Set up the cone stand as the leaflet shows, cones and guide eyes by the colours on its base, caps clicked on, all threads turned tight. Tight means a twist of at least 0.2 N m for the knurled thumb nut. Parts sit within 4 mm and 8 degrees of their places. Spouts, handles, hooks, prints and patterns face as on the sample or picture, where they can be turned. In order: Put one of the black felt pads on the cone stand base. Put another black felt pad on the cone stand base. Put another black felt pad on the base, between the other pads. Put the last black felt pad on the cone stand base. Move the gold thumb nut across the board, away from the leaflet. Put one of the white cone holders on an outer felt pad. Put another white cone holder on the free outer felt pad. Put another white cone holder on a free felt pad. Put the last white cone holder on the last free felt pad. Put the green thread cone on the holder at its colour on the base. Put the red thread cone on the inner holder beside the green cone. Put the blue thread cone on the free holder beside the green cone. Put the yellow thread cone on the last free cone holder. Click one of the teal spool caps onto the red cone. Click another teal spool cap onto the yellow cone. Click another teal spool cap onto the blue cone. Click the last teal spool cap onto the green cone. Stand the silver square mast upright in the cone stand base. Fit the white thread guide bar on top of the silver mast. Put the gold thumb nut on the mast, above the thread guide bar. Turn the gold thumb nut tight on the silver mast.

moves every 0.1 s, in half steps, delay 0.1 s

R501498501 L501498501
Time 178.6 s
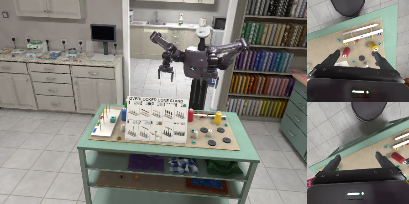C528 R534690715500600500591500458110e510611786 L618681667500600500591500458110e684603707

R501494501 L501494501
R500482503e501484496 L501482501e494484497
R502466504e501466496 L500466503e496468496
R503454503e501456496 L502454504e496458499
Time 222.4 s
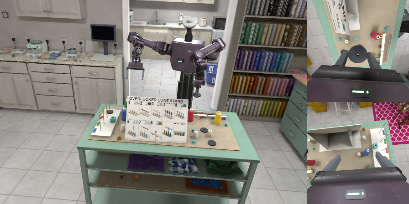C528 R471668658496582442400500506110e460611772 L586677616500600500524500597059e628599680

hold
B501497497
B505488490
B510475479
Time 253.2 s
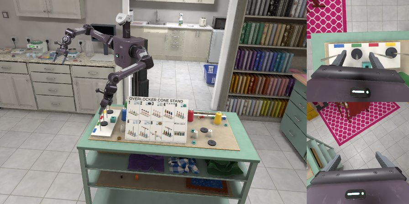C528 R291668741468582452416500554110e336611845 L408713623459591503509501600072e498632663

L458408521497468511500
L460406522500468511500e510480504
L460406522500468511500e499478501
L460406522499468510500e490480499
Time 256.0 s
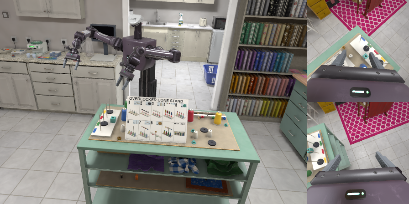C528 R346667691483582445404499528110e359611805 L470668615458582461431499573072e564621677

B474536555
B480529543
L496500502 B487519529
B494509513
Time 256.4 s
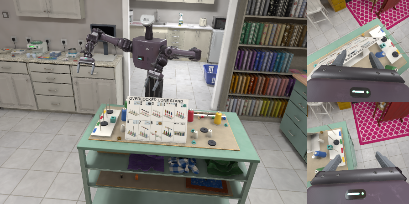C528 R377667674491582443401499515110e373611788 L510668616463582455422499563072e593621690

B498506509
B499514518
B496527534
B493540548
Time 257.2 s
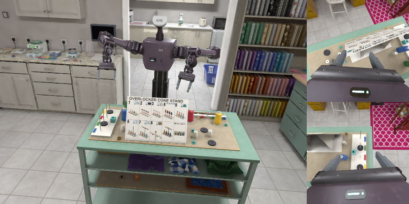C528 R432667643504582443400499491110e407611751 L576669617475582449410499543072e645621712

B491548560
B492541552
B494532540
B497520526
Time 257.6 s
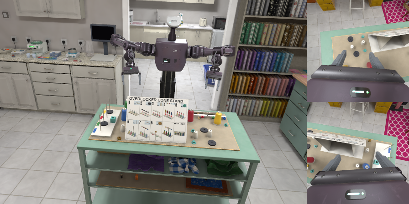C528 R477668629514582444403500475110e432611732 L623668629485582445404500527072e674621731

B499509511
B502507510
B506516521
B509529538
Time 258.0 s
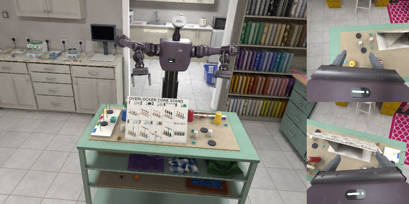C528 R488668626518582445405500470110e440611726 L633668632488582444402501522072e681621736

L526506502 B511541552
B512549562
B513554567
B513554568
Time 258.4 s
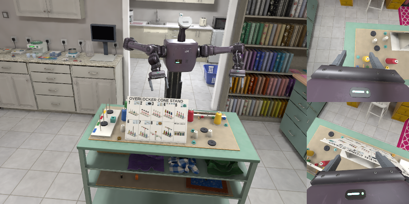C528 R537668613526582449411500454110e473611701 L679669644497582443400500505072e708622757

B512551566
B510546559
B509538549
B507528536
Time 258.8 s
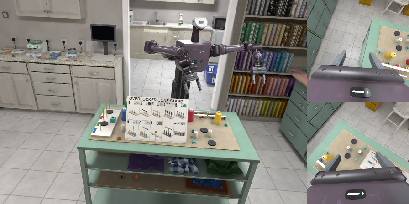C528 R596668610536582455423500437110e509611685 L729668670509582443401500484072e731621782

B505516522
hold
hold
hold
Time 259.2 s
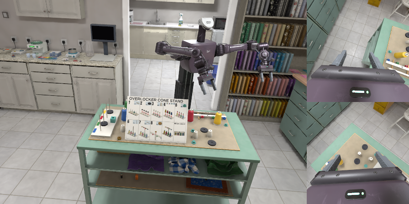C528 R608668610538582457425499434110e517612682 L738669675511582444402500480072e735621787

hold
hold
hold
hold
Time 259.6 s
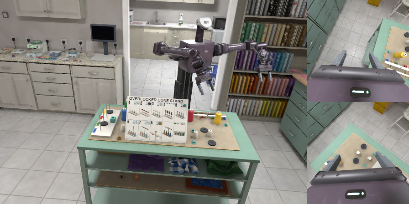C528 R606668610538582457425500434110e518611682 L736668675511582444402500480072e735621787

hold
hold
hold
R499514504503502503465
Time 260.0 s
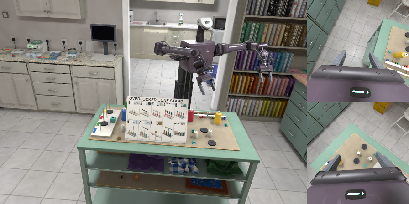C528 R606668610538582457425500434110e518611682 L736668675511582444402500480072e735621787

R503534506506504506500
R504562507512506508500
R504584507514510511500
R503596508517512514500 L499500501
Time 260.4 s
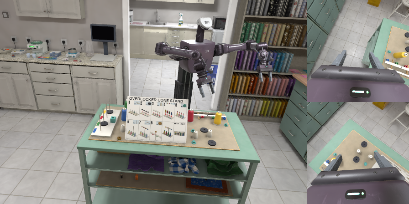C528 R607678611532586461423500437087e523612678 L736668675511582444402500480072e735621787

R503602511520510514500e557508466
R503602511519510512500e563512466
R503600511519510512500
R505600513520510514500
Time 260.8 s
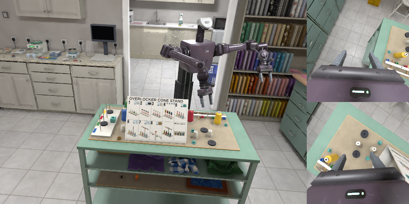C528 R608704613518595474417501444075e536615671 L737668675511582444402500480072e735621787

R503600511520510514500
R503600511519510512500
R503600511520510511500
R505598513522510512500e576568481
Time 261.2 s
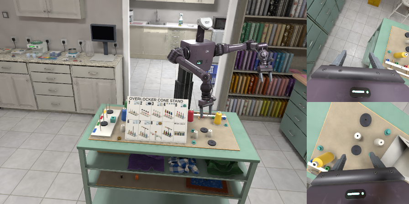C528 R609724614508599486413500450075e551625665 L737668675511582444402500480072e735621787

R505596513520510511500
R503582511514506508500
R500562506507504504500
R499536504
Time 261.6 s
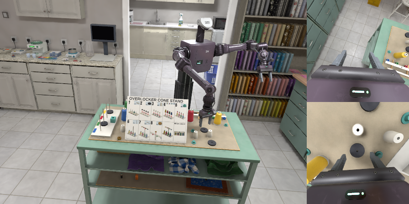C528 R610744616500600499411500455075e564638664 L737668675511582444402500480072e735621787

R497516503500500500500
hold
hold
R499498501
